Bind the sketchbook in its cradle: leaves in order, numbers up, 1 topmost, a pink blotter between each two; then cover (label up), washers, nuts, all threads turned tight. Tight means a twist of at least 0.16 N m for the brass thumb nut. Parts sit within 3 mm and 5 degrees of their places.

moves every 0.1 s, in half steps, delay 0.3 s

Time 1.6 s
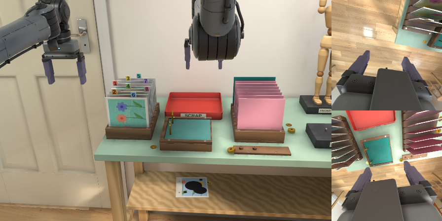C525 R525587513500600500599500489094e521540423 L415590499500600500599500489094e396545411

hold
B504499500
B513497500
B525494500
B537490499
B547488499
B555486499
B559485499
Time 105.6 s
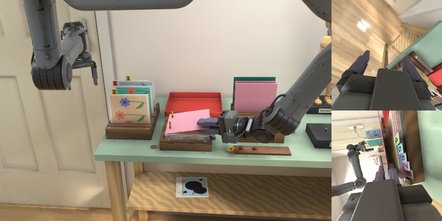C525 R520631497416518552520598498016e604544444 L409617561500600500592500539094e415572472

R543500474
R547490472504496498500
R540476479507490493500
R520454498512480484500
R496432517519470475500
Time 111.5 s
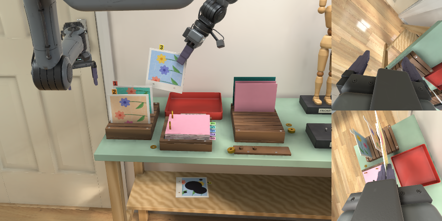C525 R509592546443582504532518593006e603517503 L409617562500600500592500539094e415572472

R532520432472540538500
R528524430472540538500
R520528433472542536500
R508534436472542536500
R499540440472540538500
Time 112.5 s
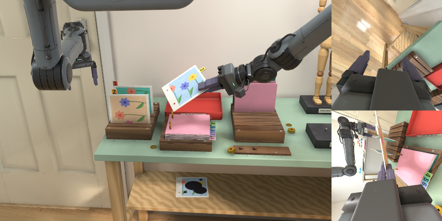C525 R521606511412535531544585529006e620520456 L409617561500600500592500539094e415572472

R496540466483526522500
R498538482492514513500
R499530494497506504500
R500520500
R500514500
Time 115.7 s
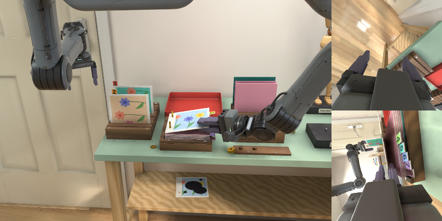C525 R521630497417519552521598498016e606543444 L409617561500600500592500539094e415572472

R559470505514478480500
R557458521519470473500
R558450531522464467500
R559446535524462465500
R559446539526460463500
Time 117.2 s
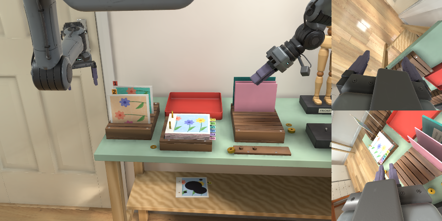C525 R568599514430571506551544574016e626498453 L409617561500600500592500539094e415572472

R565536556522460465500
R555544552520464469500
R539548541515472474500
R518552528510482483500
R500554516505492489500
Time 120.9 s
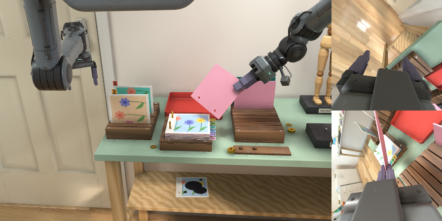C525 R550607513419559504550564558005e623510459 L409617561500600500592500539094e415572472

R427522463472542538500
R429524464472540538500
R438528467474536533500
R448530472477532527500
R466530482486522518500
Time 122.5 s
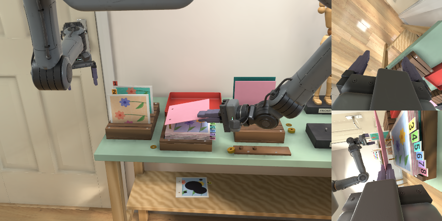C525 R520623497411519541520598498005e610537446 L409617561500600500592500539094e415572472

R498518500
R500518500
R500518500
R502520500
R500518500
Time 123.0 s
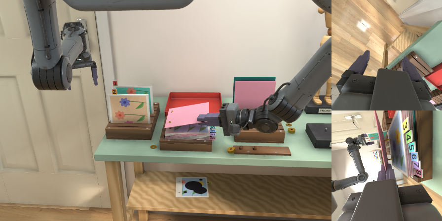C525 R519626497411518541519598498005e609540446 L409617561500600500592500539094e415572472

R500510500
hold
hold
hold
hold
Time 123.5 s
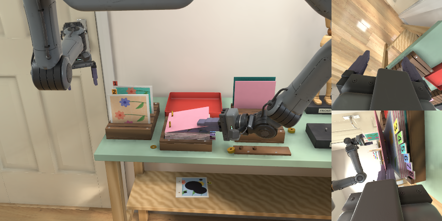C525 R519630496411518541519598498005e606543447 L409617561500600500592500539094e415572472

R500500500500500500511
hold
hold
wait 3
R504500500
R511500495
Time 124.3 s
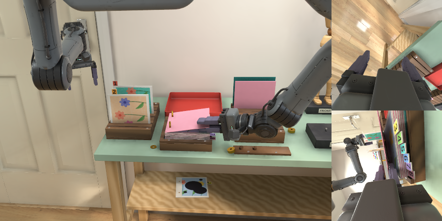C525 R520630496411518541519598498016e606543447 L409617561500600500592500539094e415572472

R527500489
R542500481
R547494476502498498500
R543484476505492493500
R526466483512484486500
R503446492519474477500
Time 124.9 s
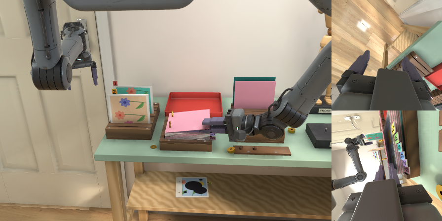C525 R525630494411518541519598498016e608540445 L409617561500600500592500539094e415572472

R483434496525466473500
R474428501528462468500
R463434507530460466500
R452450516532458466500
R441466528532460468500
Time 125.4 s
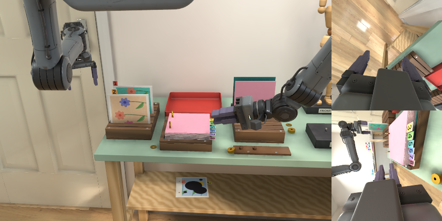C525 R529619490408528528534593516016e618525449 L409617561500600500592500539094e415572472

R432476537532462468500e490516552
R429484541532462466500
R427486545532462466500
R429488547532462466500
R429490547532462466500
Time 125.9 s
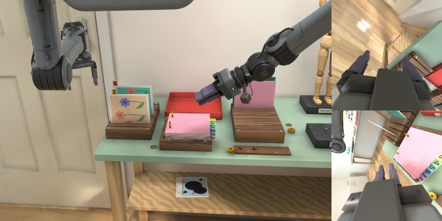C525 R516607496415552506546568557016e620519458 L409617561500600500592500539094e415572472

R430494549532464466500
R428498549532464466500e417536623
R428500549530464466500
R432502549528466468500
R440510540523472475500
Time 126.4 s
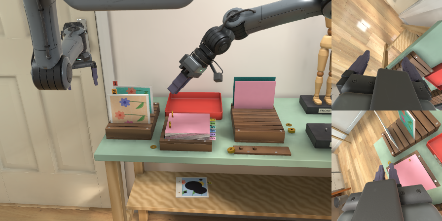C525 R496604508436577499536531588016e608531482 L409617561500600500592500539094e415572472

R451524526516482482500
R464536515511490489500
R473546507
R476550503
R478546501
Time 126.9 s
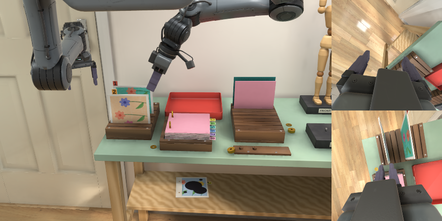C525 R478606520457590504513502599016e582536508 L409617562500600500592500539094e415572472

R482536500
R490526501
R496514500
R498504500
hold
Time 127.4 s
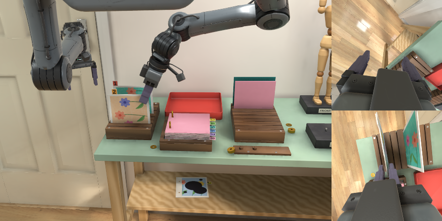C525 R472618521459591505512500599016e575542508 L409617561500600500592500539094e415572472

hold
hold
R502500500500500500484
hold
R500500500
hold
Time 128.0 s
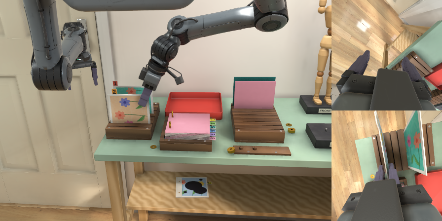C525 R471620521459591505512500599016e574543508 L409617561500600500592500539094e415572472

hold
hold
hold
hold
R500494500
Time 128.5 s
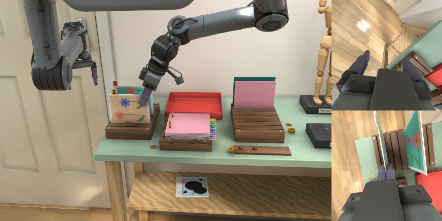C525 R471620521459591505512500599006e574543508 L409617561500600500592500539094e415572472

R500484500
R500466500e504484514
R500448500e504476520
R506440497495504505500
R515444490490514513500
R530460480483526522500
R543478472474536531500
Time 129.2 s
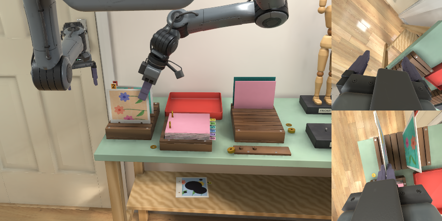C525 R471613521459591505512499599006e574540510 L409617561500600500592500539094e415572472

R551492470470542538500
R554500467469544542500
R556506467469546542500
R559510469469546542500
R561514470469546542500
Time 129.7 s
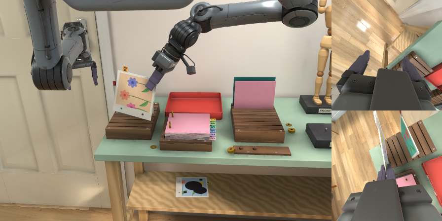C525 R480604516440580503535523591006e594539495 L409617562500600500592500539094e415572472

R563518472469546540500
R561520470469546540500
R561520472469546542500e520480435
R559522474469546542500
R560526476469546540500
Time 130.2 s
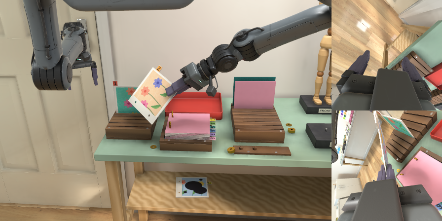C525 R496607507417553514551564558006e612533464 L409617561500600500592500539094e415572472

R556528477471542540500
R550530480472540538500
R538532485479532529500
R525532491486520518500
R512530497493510509500
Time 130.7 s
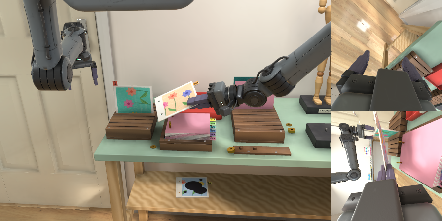C525 R513613500412527540535593514006e614532448 L409617561500600500592500539094e415572472

R504524501
R500514502
R498506500
R500504500
hold
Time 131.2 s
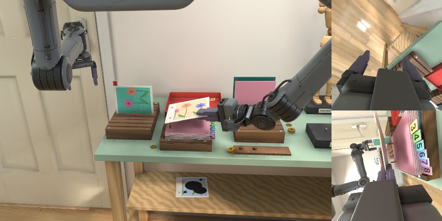C525 R520621497417519552521598498006e610538442 L409617561500600500592500539094e415572472

hold
hold
R500504500
R498510500
R498514500
R498518500
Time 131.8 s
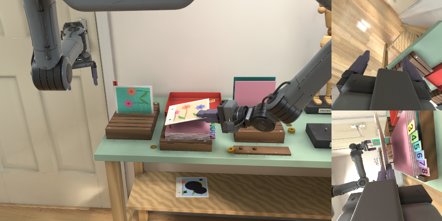C525 R519622498416519552521598498006e609538442 L409617561500600500592500539094e415572472

R500524500
R500528500
R500518500
R500506500
hold
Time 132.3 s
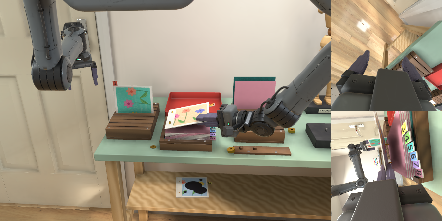C525 R519627498416519552521598498006e607541442 L409617561500600500592500539094e415572472

hold
R500500500500502500510
hold
R500500500500500500500
hold
R502500500
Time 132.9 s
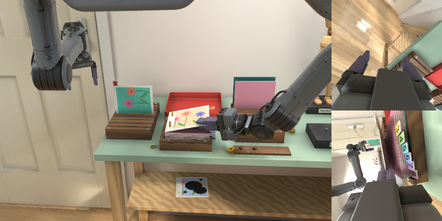C525 R519629498417519552521598498006e605543442 L409617561500600500592500539094e415572472

R507500495
R517500490
R532500480
R547498472
R555492475503494496500
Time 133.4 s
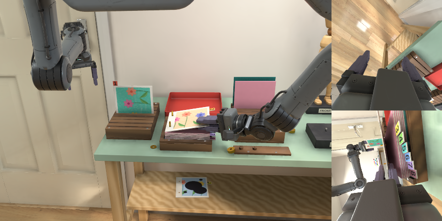C525 R520629497417519552521598498016e605543441 L409617561500600500592500539094e415572472

R559484487509488489500
R560470509513480478500
R558458527519470471500
R559452539522464467500
R560448543524462465500
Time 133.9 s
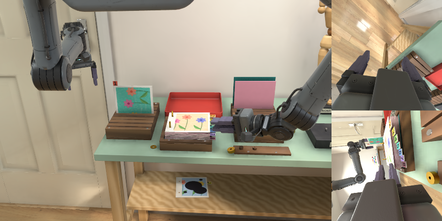C525 R532627492415521549525597502016e611536440 L409617561500600500592500539094e415572472

R558448545524460463500
R558450545524460463500
R561450549524460463500
R561452551524460463500
R561452553524460465500
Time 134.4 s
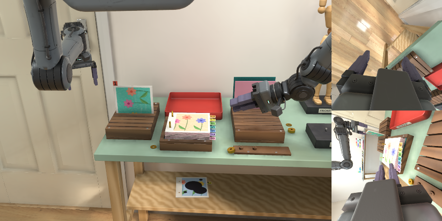C525 R549614502413541527548581533016e623514450 L409617561500600500592500539094e415572472

R561454553524460465500
R563458557524460463500
R564466559524460463500
R562486559524460463500
R564506561522460463500e492514551
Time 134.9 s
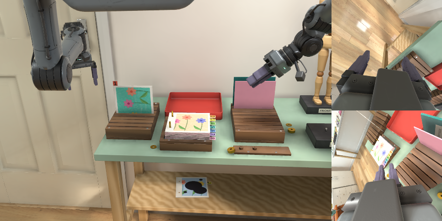C525 R566601515425566509553551568016e625502453 L409617561500600500592500539094e415572472

R564524563522458463500
R564536565522458463500
R555546554518464468500
R542548545515470474500
R520554530510482483500
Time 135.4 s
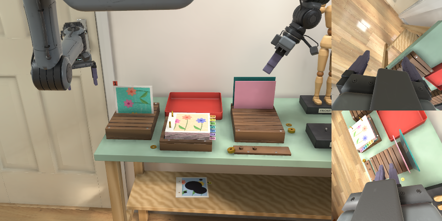C525 R584599532451587502533517593016e624504465 L409617561500600500592500539094e415572472

R500556518507492491500
R489554507503496496500
R486548502
R488534501
R492522499
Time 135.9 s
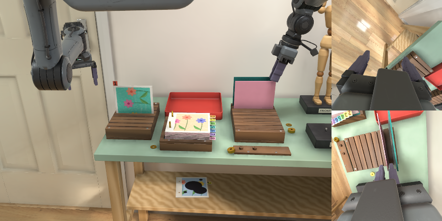C525 R593612543469595503512500599016e620511475 L409617562500600500592500539094e415572472

R498510500
hold
hold
hold
hold
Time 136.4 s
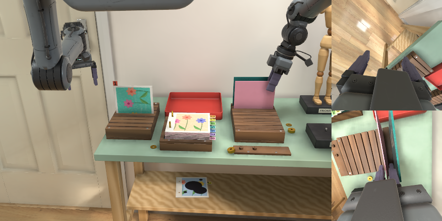C525 R590620543470595503511500599016e618515478 L409617561500600500592500539094e415572472

R500500500500500500484
hold
hold
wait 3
R500498500
R500490500
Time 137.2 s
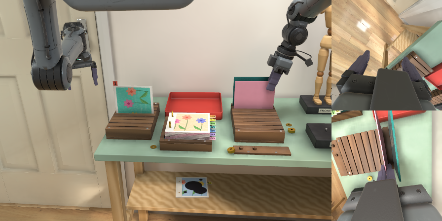C525 R590620543470595504511500599005e618515478 L409617561500600500592500539094e415572472

R500478500
R500458500
R496444499498502502500
R484444488493508507500
R469454478490516515500
R449472462483526524500
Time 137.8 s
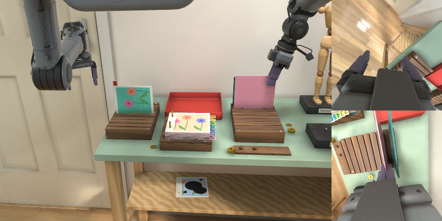C525 R590613543470595504511500599005e619513476 L409617561500600500592500539094e415572472

R431488450476534531500
R423500445470538536500
R419504446470540538500
R419508446472542538500
R421510445472542538500e504506465
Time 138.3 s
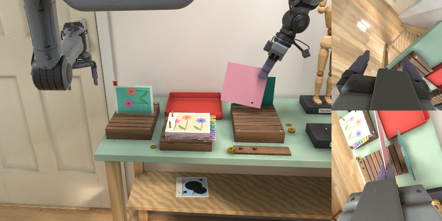C525 R577605534452588498532519593005e622509471 L409617561500600500592500539094e415572472

R421514445471540540500e502508468
R421514447470540538500
R421516449472540538500
R423516451472542538500
R424518453470542538500
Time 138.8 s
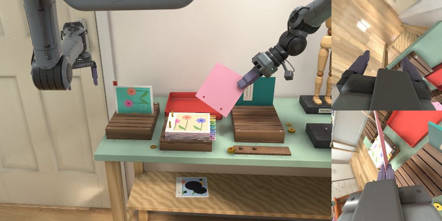C525 R555607519423564501549558565005e622512462 L409617561500600500592500539094e415572472

R424518453470542538500
R426520455472542538500
R430522456472540538500
R437526460474536533500
R445528466477532527500
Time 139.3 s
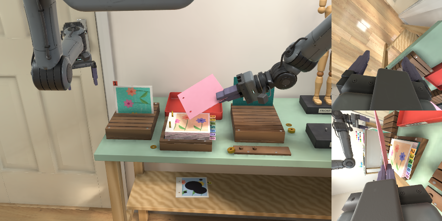C525 R534612506409537520541587526005e620520452 L409617562500600500592500539094e415572472

R465530478486522518500
R482530488493512511500
R494524497
R498516500
R500510500
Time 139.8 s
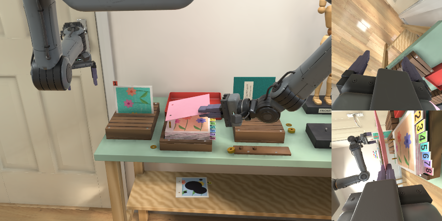C525 R520619497411519540521598499005e612534442 L409617561500600500592500539094e415572472

R500506500
hold
hold
hold
R502504500
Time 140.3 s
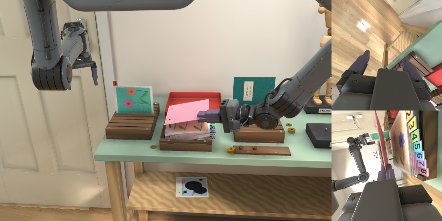C525 R519623497411518541519598498005e609538441 L409617561500600500592500539094e415572472

R502508500
R502514500
R500518500
R500524500
R500526500
R500516500
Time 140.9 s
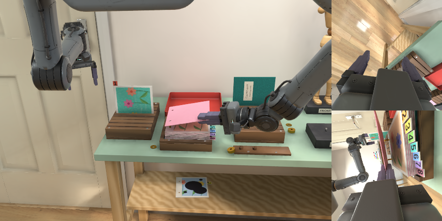C525 R520625497411518541519598498005e608539442 L409617561500600500592500539094e415572472

hold
hold
hold
hold
R500500500500500500511
hold
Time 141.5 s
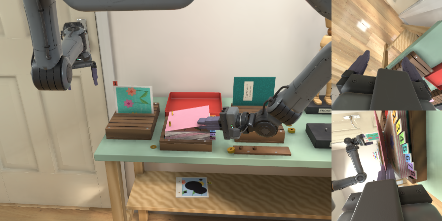C525 R520629497411519541520598498005e606542442 L409617561500600500592500539094e415572472

hold
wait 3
R506500497
R513500494
R527500489
R544500480
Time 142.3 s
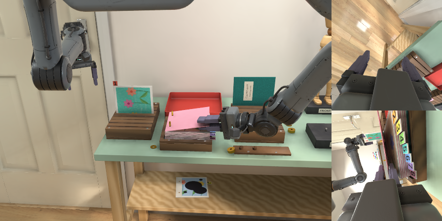C525 R520629497411518541519598498016e606542442 L409617561500600500592500539094e415572472

R550494478502496498500
R547482486505492493500
R531462502512484486500
R512442519521474477500e545434539
R496432533527466470500
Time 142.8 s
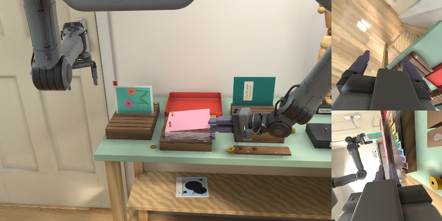C525 R530628492410520539521598500016e609538441 L409617561500600500592500539094e415572472

R487428540530464468500
R471438542530462468500
R455454546530460468500
R442470554530462468500
R433480557532462466500
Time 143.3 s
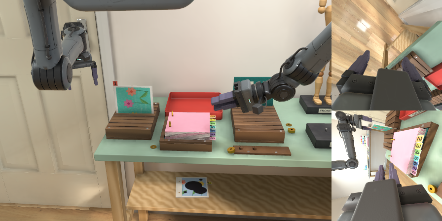C525 R530611499409535521540587529016e619522449 L409617562500600500592500539094e415572472

R429486557532462466500
R427488560530464466500
R427492561530464466500
R427494561530462466500
R427496560530464466500e430526616
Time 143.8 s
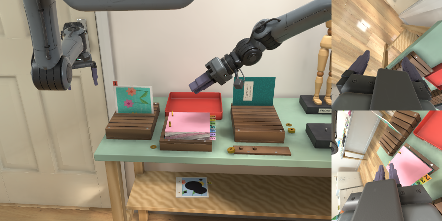C525 R513605514420560503546557568016e617525464 L409617561500600500592500539094e415572472

R427498560532464466500e420516619
R429500561530464468500
R429502559528466468500
R436508550525472473500
R448520535518480482500
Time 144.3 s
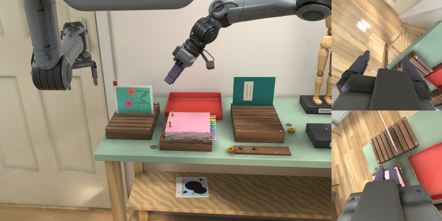C525 R493604531443582500529520593016e600534493 L409617561500600500592500539094e415572472

R462536521511488489500
R471548510
R474550503
R478548501500500500500
R484540502
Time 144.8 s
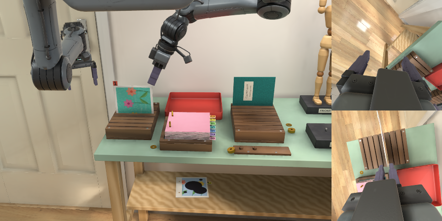C525 R479610542459591505511500599016e577535513 L409617561500600500592500539094e415572472

R488526501
R494514501
hold
hold
hold
